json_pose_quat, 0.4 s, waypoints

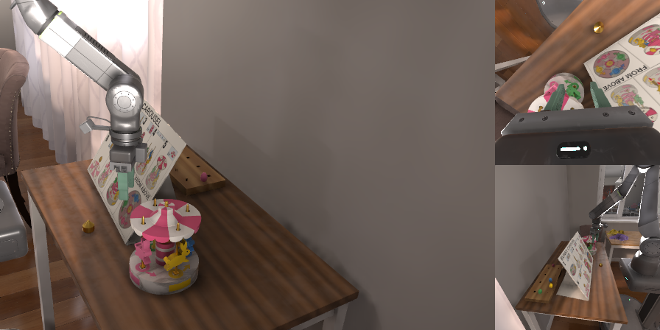R 377 -221 981, 0 -1 -100, 56 83 -1, 50. Base. Camera 10 -1172 1570, 53 72 -45, 83 -55 10
{"arm": {"position": [0.377, -0.221, 0.981], "rotation": [0.002, 0.291, 0.957, -0.004], "gripper": 0.050}, "base": [0.000, 0.000, 0.000]}

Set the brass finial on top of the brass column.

{"arm": {"position": [0.336, -0.133, 0.931], "rotation": [0.001, -0.096, 0.995, 0.000]}}
